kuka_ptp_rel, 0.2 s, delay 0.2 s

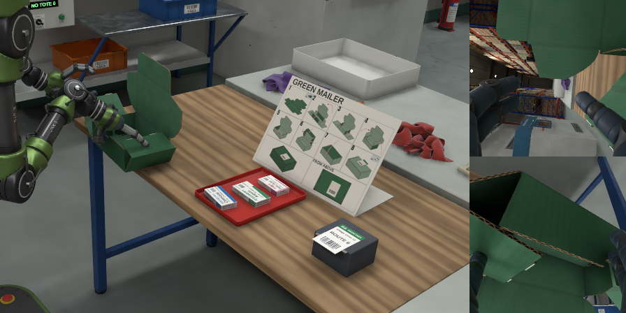R joints -34 -9 123 -51 -85 -83, 485 -79 857, 53 14 -83, -47 87 -15, 126, tips 0 -75 145, 12 74 147, -12 73 146. L joints 15 -18 127 35 -68 -43, 528 183 955, 89 -46 6, 5 -2 -100, 60, tips 0 39 146, 12 -38 147, -12 -38 146. Torso joints 564. Base. Camera -458 -1594 1748, 61 65 -46, 75 -65 7

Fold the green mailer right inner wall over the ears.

R: PTP_REL {A1 1.81, A2 -2.26, A3 1.43, A4 2.74, A5 5.06, A6 -2.62}
R: GRIP(115.3)
R: SET_thumb({thumb_x 0.0, thumb_y 1.0, thumb_z 1.0})
R: SET_middle({middle_x 0.0, middle_y 1.8, middle_z -0.3})
L: PTP_REL {A1 2.19, A2 1.87, A3 -0.49, A4 0.52, A5 1.32, A6 -15.94}
L: GRIP(60.3)
